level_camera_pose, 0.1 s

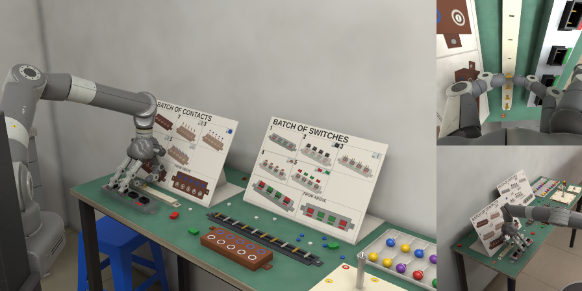R -268 729 1592, -5 100 -5, -69 -7 -72, 12, tips 0 -19 158, 30 125 157, 0 16 160, -30 124 157. Base. Camera 760, 0 35 94, 100 1 0
R433682648495600495431493428012t500500500i500500500m500500500r500500500 B500500500

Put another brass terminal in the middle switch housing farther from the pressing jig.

R433683648495600495431493428012t500499500i500499500r500500501
